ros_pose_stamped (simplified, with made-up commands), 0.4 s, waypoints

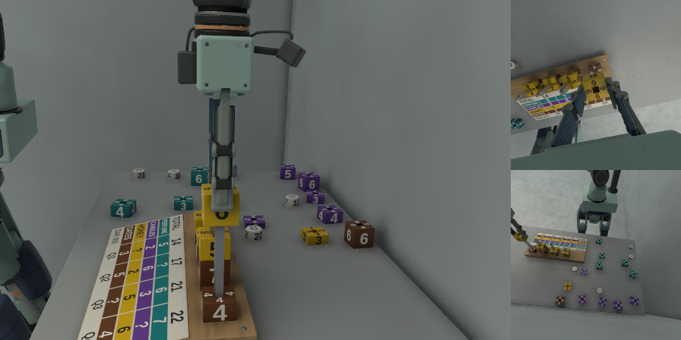R 414 -445 1016, 0 0 -100, -9 -100 0, 43. Base. Camera 308 -993 1197, 25 93 -27, 97 -25 4
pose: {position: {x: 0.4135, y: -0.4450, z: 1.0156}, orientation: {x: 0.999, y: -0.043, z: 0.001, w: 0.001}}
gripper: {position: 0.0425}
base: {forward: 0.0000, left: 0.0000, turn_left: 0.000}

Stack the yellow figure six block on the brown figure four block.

pose: {position: {x: 0.4137, y: -0.4449, z: 0.9379}, orientation: {x: 0.999, y: -0.043, z: 0.002, w: 0.000}}
gripper: {position: 0.0331}
base: {forward: 0.0000, left: -0.0001, turn_left: 0.000}
